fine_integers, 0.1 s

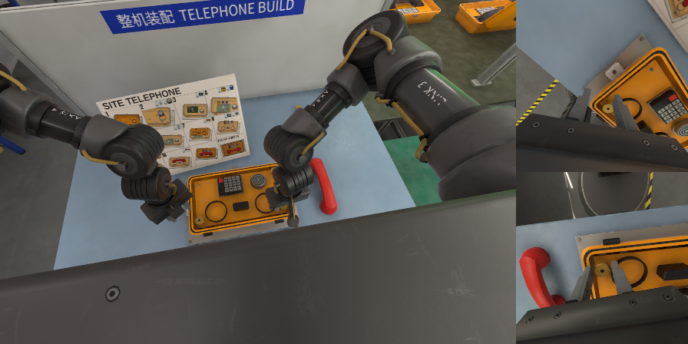R 313 -125 895, 0 0 -100, -13 99 0, 34. L 331 181 932, 0 0 -100, 57 -82 0, 40. Base. Camera 112 -10 1559, 44 -8 -90, -17 -99 0
31268,-12484,89506,-1974,31327,0,3363,33108,18070,93177,30001,9291,-17,4035,0,0,0

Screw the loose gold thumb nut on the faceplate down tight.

31266,-12499,89500,968,31376,-4,2063,33127,18058,93178,30002,9293,-15,4035,-10,0,1
